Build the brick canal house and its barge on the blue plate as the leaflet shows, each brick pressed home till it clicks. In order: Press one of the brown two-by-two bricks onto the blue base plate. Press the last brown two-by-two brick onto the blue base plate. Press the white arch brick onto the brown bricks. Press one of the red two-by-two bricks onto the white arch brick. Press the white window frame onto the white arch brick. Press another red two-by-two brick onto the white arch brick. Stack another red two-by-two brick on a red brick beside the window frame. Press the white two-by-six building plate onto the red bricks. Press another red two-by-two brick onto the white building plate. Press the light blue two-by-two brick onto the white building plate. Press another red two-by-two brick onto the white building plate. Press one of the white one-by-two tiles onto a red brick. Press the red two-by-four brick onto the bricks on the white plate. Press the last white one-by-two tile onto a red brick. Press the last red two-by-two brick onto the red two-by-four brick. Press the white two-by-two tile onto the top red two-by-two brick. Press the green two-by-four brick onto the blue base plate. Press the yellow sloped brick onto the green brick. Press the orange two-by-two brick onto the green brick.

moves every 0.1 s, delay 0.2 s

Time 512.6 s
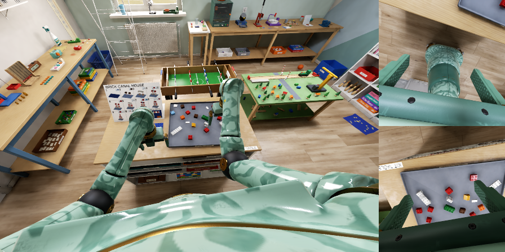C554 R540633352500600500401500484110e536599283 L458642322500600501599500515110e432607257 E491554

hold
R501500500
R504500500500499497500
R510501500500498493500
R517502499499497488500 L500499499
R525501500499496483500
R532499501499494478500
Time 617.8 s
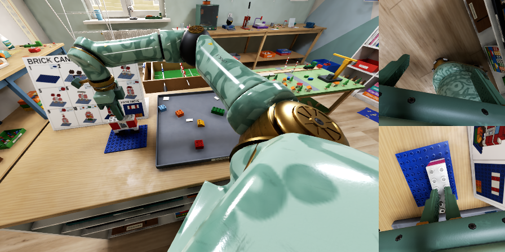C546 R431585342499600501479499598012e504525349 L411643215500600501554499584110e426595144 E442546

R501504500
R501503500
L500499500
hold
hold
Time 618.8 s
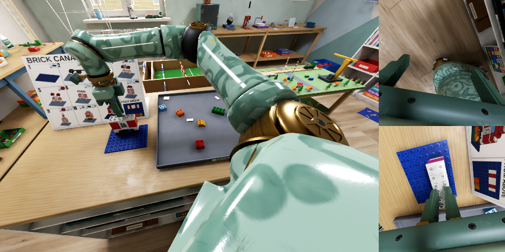C546 R434579342500600500481500598012e510521350 L412643214500600501554499584110e427594143 E442546

R557506524499523500500
R556507523500526499500
R558507524500527499500
R557508524500527499500
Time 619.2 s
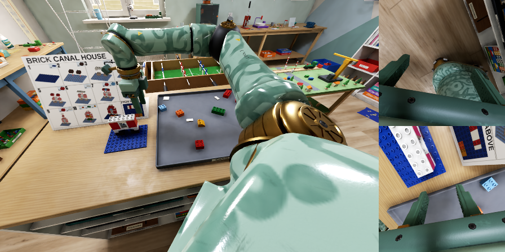C546 R457580352499600500508500600050e534525355 L412643214500600501554499584110e427594143 E442546

R557508524500527499500
R557508523499528499500
R557508524499528499500
R557509524500527499500
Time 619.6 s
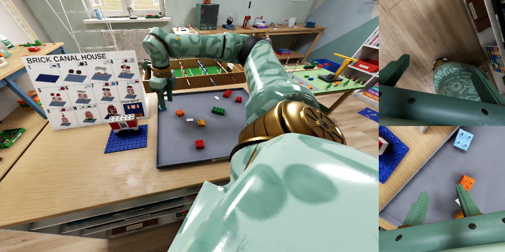C546 R481583363500600500545500589050e556532353 L412643214500600501554499584110e427594143 E442546

R557509524500527499500
R557509523500527499500
R557509524500528499500
R557509524500528499500e529519479
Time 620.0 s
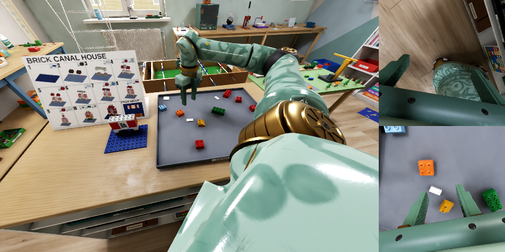C546 R504586373499600500576501565050e574539346 L412643214500600501554499584110e427594143 E442546

R557509524500528499500e526517480
R556510524500527499500e521514482
R557510525500527499500e518511483
R557510524500527499500
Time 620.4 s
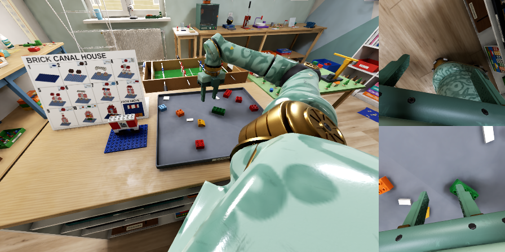C546 R525589382500600500594501535050e584545339 L412643214500600501554499584110e427594143 E442546

R557510525500527499500
R557511524500525499500
R555511524501521499500e505505493
R547511520501514499500e502504497
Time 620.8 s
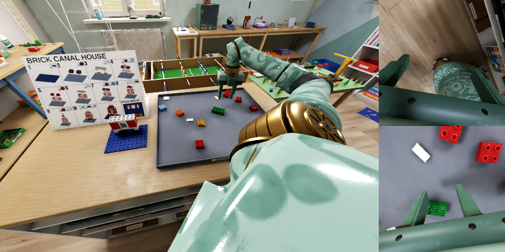C546 R551594394499600499600500492050e591548332 L412643214500600501554499584110e427594143 E442546

R536510515501507499500e499503501
R520506509501503499500
R508502504
hold
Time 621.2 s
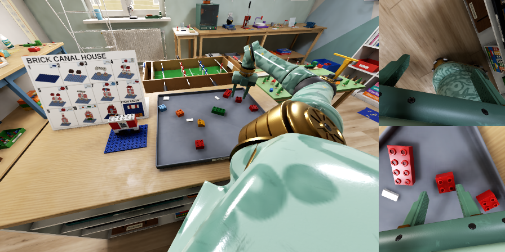C546 R568598400500600499597500475050e591550332 L412643214500600501554499584110e427594143 E442546

R500500500500500500500
hold
hold
hold
R500499499
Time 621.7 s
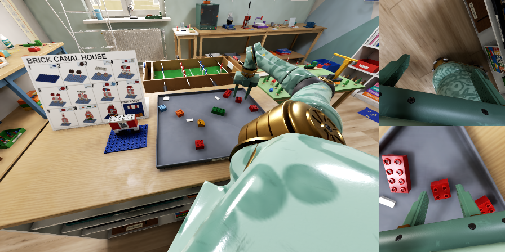C546 R569599402500600500597500474050e591550332 L412643214500600501554500584110e427594143 E442546

R500504499
R499512500500501500500
R498514500
R499509500
R500503499500500500469
hold
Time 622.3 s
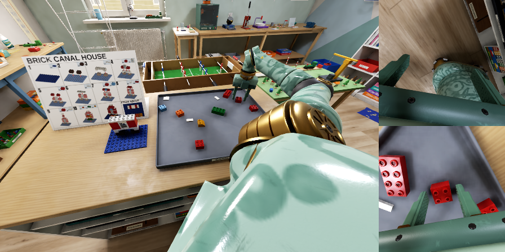C546 R569603401500600500596500473050e590551332 L412643214500600501554500584110e427594143 E442546

R500500500
hold
hold
hold
R490492495500499500500
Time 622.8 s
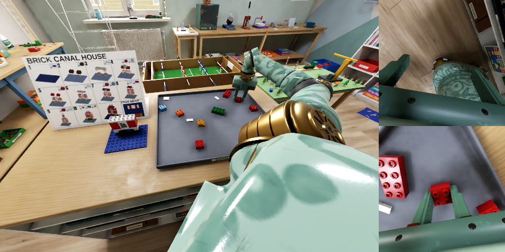C546 R569604402500600500596500473030e590551332 L412643214500600501554500584110e427594143 E442546

R478485490500496500500
R463482483500490500500
R451483478500482500500e498496503
R445484475500476500500e493497508
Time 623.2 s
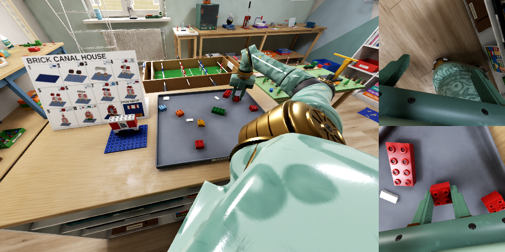C546 R563600399500600500597500477030e591551332 L412643214500600501554500584110e427594143 E442546

R444485475499473501500e491494510
R445485475499472501500e487490514
R444486475500471500500e484489516
R444486474500471500500e480489518
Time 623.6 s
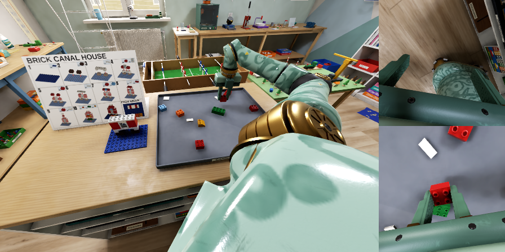C546 R537593387500600500599499517030e588547335 L411643214500600501554500584110e426594143 E442546

R444487474499471501500
R444487475499471501500
R443487475500471501500
R443487475500472501500
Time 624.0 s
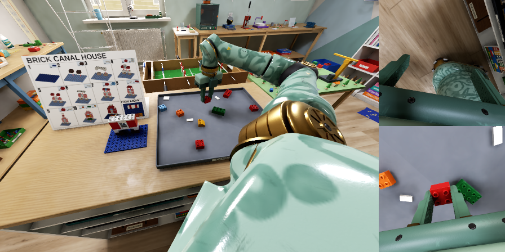C546 R513588376501600500583499556030e578541344 L412643214500600501554500584110e426594143 E442546

R443488474500471501500
R443488474500471500500e456477518
R443488475500471500500e451476514
R443489476500472501500e450478510
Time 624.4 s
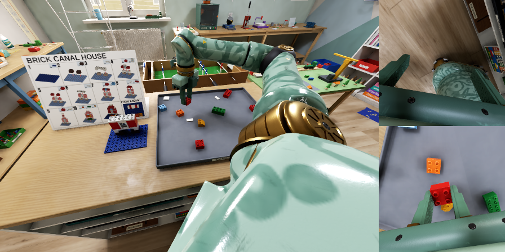C546 R489583365501600500553499585030e561533352 L412643214500600501554500584110e427594143 E442546

R443491475499472501500
R442491475499471501500
R441492474500471501500
R442494474500474501500
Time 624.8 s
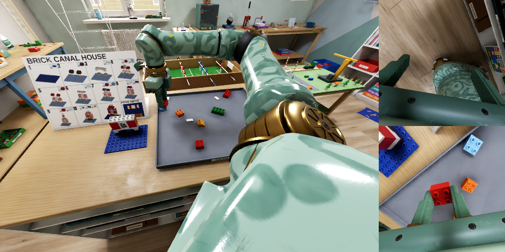C546 R465580355501600500514500599030e538525355 L411643214500600501554500584110e427594143 E442546

R444497476500478501500
R454504480500485501500
R468510486500493501500
R484511493
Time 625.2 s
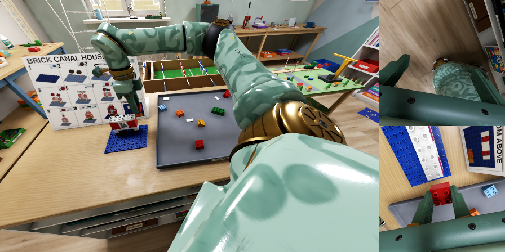C546 R443579345502600500482500598030e515522352 L412643215500600501554500584110e427594143 E442546

R494509498
R499505501
hold
hold
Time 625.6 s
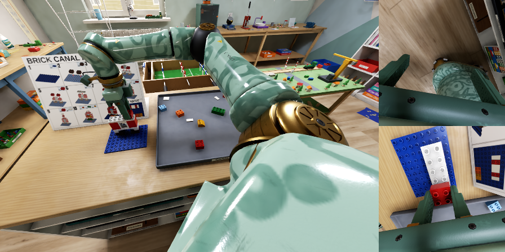C546 R439583343501600500481500598030e511524351 L411643215500600501554500584110e427594143 E442546

R501501502501500501500
R502501503
R503502502
R503502501
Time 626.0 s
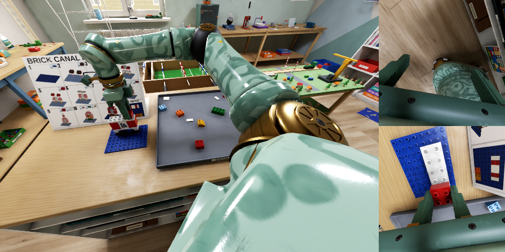C546 R439583343500600501481499598030e512524351 L411643215500600501554499584110e427594143 E442546

R502503501
hold
R501506501
R501508501
R501510501
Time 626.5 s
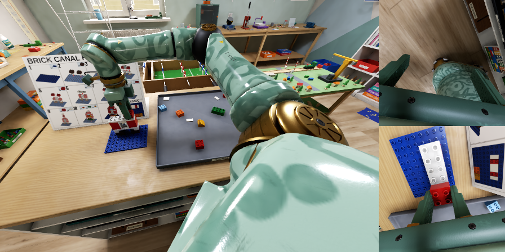C546 R439583343500600500481500598030e512524352 L411643215500600501554499584110e427594143 E442546

R501512501
hold
hold
R501509501
R501507501
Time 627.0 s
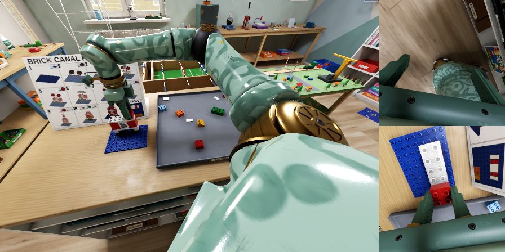C546 R439583344500600501481499598030e511524352 L411644215500600501554499584110e426595144 E442546

hold
hold
R501503500500499500500
R501500500
hold
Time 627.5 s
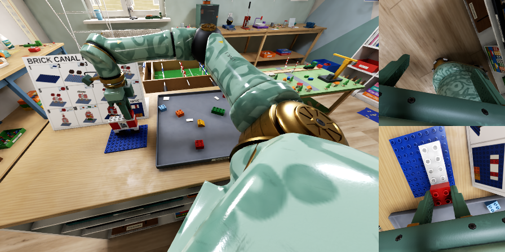C546 R439583343500600501480499598030e512524351 L411643215500600501554499584110e427594143 E442546

hold
R502501500
R502501501
R502502500
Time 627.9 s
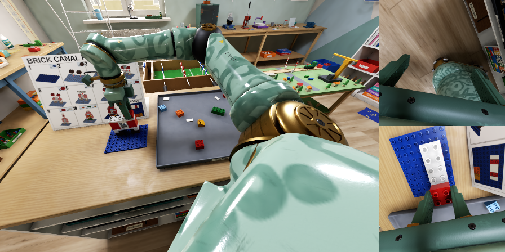C546 R439583343500600500480499598030e512524351 L411643214500600501554499584110e427594143 E442546

R501503499
R500505499500500499500
R500508500
R500510500
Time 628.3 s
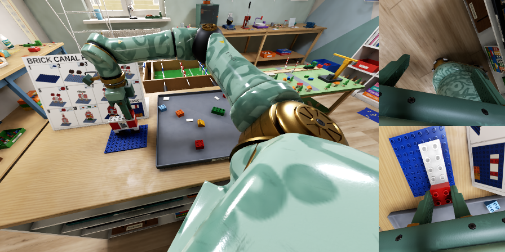C546 R439583343500600501480500598030e512524351 L411643215500600501554500584110e426594143 E442546

R501512500
R501513500
R501512500
R500510500
R500507500
hold
R500506500
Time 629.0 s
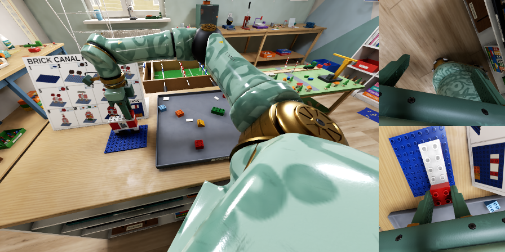C546 R439583344500600501480499598030e512524352 L411643215500600501554499584110e426595144 E442546

hold
hold
R500503500
R499500499
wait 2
R502501500
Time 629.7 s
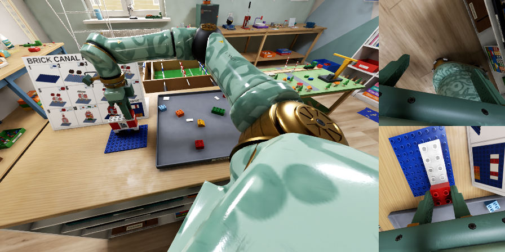C546 R439583343501600500480500598030e512523351 L412643214500600501554500584110e427594143 E442546

R503501500
R502501501
R500502501
R499504500
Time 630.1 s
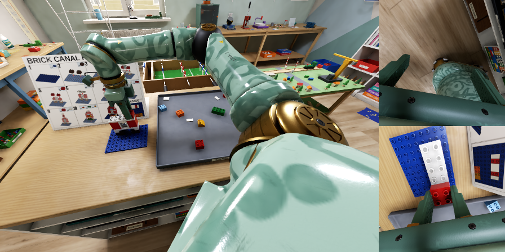C546 R440583343500600500480500598030e512524351 L411643214500600501554499584110e427594143 E442546

R500507500
R500510500
R500510500
R500509500
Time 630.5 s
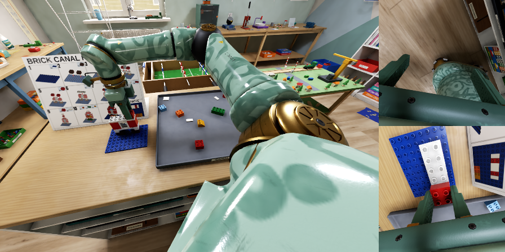C546 R440584343500600501480500598030e512524352 L411643215500600501554499584110e426594144 E442546

hold
R500506500
R500503500
R500502500
hold
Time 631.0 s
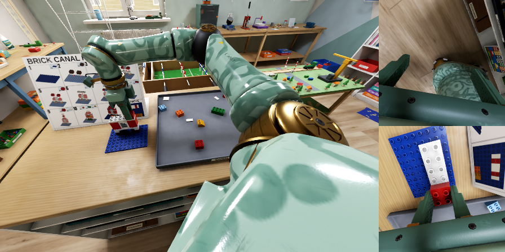C546 R440584343500600501480500598030e512524352 L411643215500600501554499584110e426594144 E442546

hold
R500502499500500500513
hold
hold
R500499500
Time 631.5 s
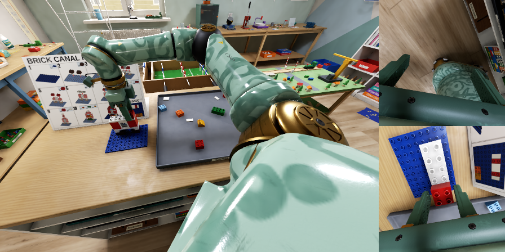C546 R440585343501600501480500598043e512524351 L412643214500600501554499584110e427594143 E442546

R500491500
R500477500
R506472508500498500500
R516479523500494500500
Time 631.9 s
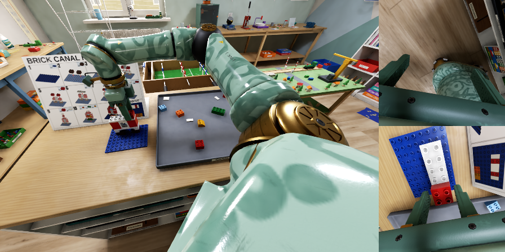C546 R440581343501600501480500598043e512522351 L412643214500600501554500584110e427594143 E442546

R525494538500491500492
R529510544500488500500
R529521545500486500500
R528527544500486500500
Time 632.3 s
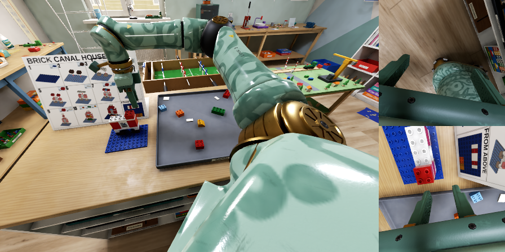C546 R448577357500600501468499595035e521521353 L411643214500600501554499584110e427594143 E442546

R527531542500486500500
R525534539500486500500
R521534533500489500500
R515532523501492500500
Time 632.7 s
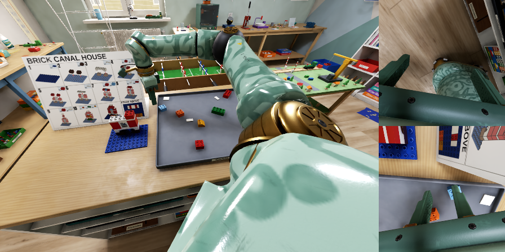C546 R459590375500600500449500586035e529528355 L411643214500600501554499584110e427594143 E442546

R508524512501496500500
R503511504
hold
hold
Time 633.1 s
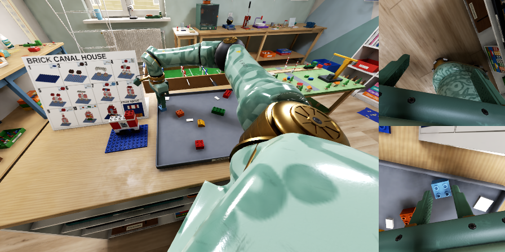C546 R464600381501600500443500582035e531532356 L412643214500600501554500584110e427594143 E442546

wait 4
R500499499
hold
R500499500
hold
R500497500500500500504
R500484499500503500500
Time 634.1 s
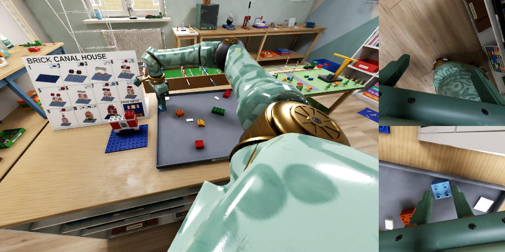C546 R463600381500600500443500582035e531532356 L411643214500600501554500584110e427594143 E442546

R500471499500508500500
R501470499500519500500
R501477499500530500500e501490499
R500482500499535500500e499491499
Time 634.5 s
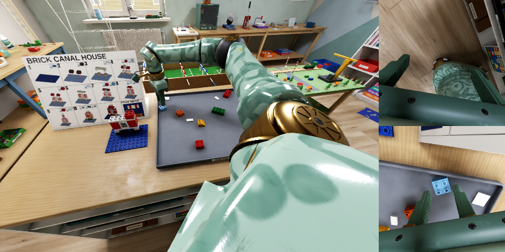C546 R463592381500600500450500587039e531529356 L411643215500600501554499584110e427594143 E442546

R500483500499536500500
R501483499500536500500
R501483499500535500500
R501483500500535500500
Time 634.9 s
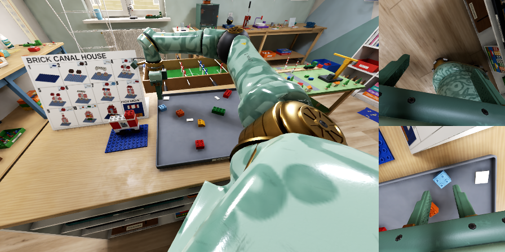C546 R464584381500600500499500600039e532525355 L412643214500600501554499584110e427594143 E442546

R501484500500536499500
R501484500500536499500
R501486500500535500500
R502497501500535500500
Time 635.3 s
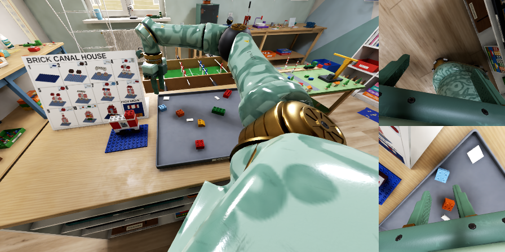C546 R464577381500600500549500587039e532523355 L412643214500600501554500584110e427594143 E442546

R503509501500535500500
R502515501500536500500
R502516501500536500500
R502515500499536500500
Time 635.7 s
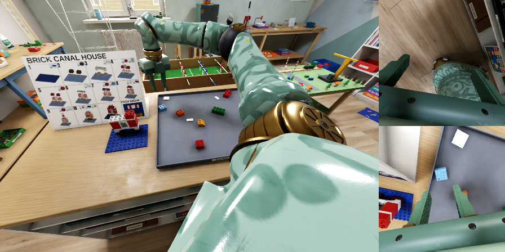C546 R464577382500600500586500551039e533526355 L412643214500600501554500584110e427594143 E442546

R501515500499536500500
R501515500500535500500
R501515500500535499500
R502516500500536499500
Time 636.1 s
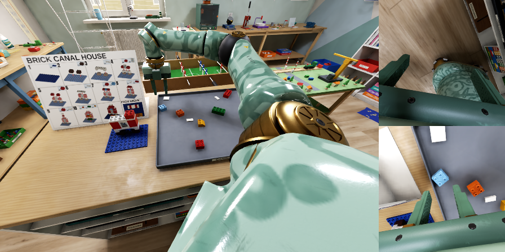C546 R465584382500600500600500500039e533530356 L412643214500600501554499584110e427594143 E442546

R501516500500536500500
R501516501500535500500
R501516501500535500500e501506500
R501519500500532500500
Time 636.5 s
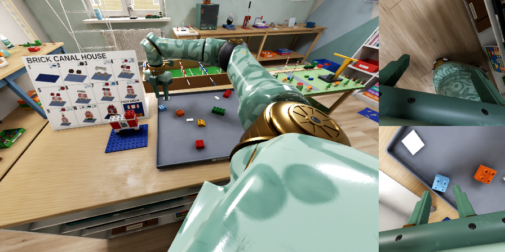C546 R465591382500600500587500451039e533534356 L412643214500600501554499584110e427594143 E442546

R501520500500526500500
R501513500500515500500
hold
hold
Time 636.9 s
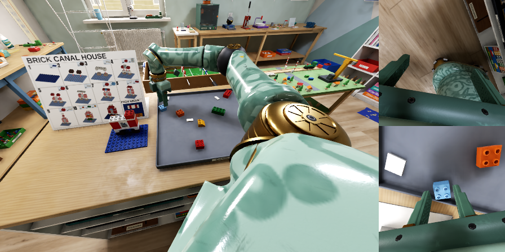C546 R465599382500600500559500419039e533537356 L412643214500600501554500584110e427594143 E442546

hold
R500508500500500500503
R499516500
R499514500
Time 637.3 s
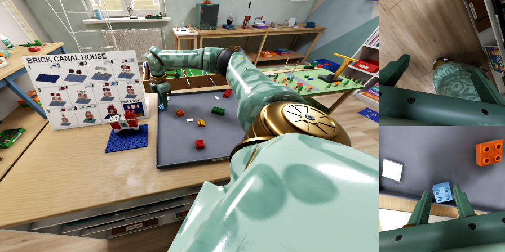C546 R465600382500600500558500418040e533538356 L412643214500600501554500584110e427594143 E442546

R500506499500500500477
hold
hold
hold
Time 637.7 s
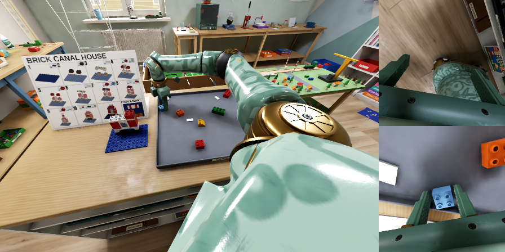C546 R465605382500600500557499418037e533539356 L412643214500600501554500584110e427594143 E442546

R500499500
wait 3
R501482500
R499466498500498500500
R493461490500488500500
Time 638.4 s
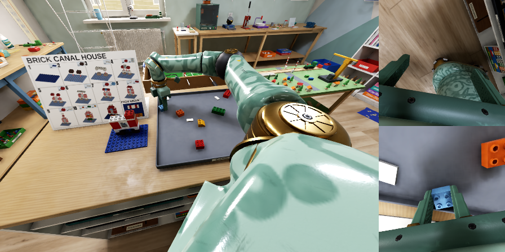C546 R465604382500600500557499418030e533538356 L412643214500600501554500584110e427594143 E442546

R485466482500476500500
R483475480500468500500
R484481481500464500500
R485484483500463500500
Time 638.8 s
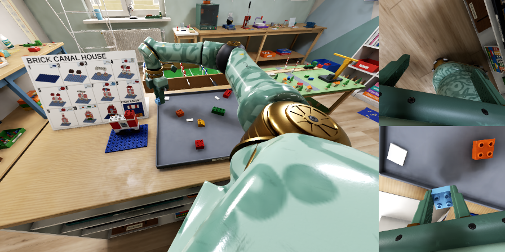C546 R461589377500600500575500434030e530532356 L412643214500600501554500584110e427594143 E442546

R485485483500464500500
R484485482500463500500
R485486482500463500500
R485486482500463500500
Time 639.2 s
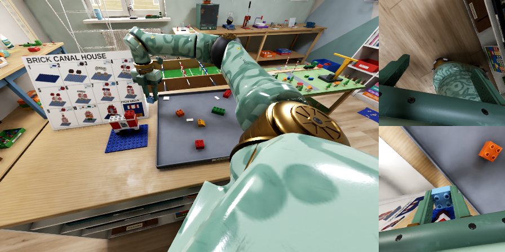C546 R454582370500600500598500482030e525528355 L412643214500600501554500584110e427594143 E442546

R485487481499463500500
R484487481499463500500
R484487481500463501500
R484488482500463501500e486488494
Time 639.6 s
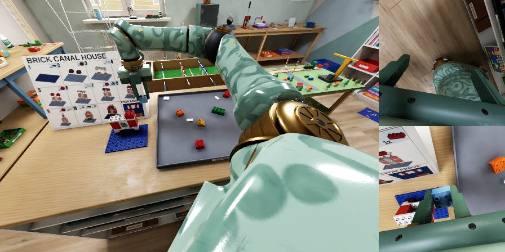C546 R448577362501600500593499536030e519524353 L412643214500600501554500584110e427594143 E442546

R484489481500463500500e484488493
R483490481500463500500e483488492
R483491480500463501500
R483492480500463501500
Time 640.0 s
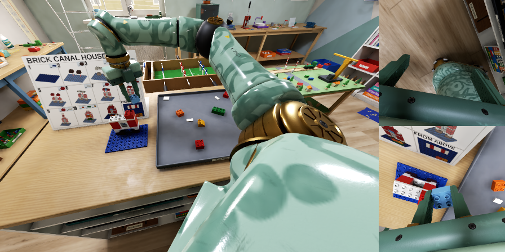C546 R441572354501600500561499579030e512519350 L412643214500600501554500584110e427594143 E442546

R483496480500463500500
R481502479500463500500
R482510480500465501500
R488523486500476501500
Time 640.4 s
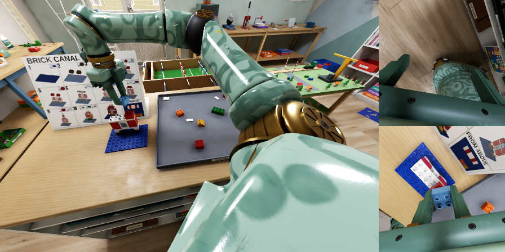C546 R433570346501600500511500599030e505516347 L412643214500600501554500584110e427594143 E442546

R495531494500488500500
R500527499
R503515500
R503505500
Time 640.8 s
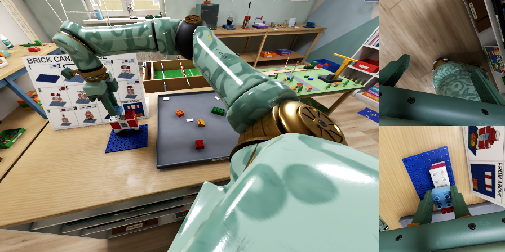C546 R429581341501600500480500598030e501521346 L412643214500600501554500584110e427594143 E442546

hold
hold
R501500501
R502499501
R503500501
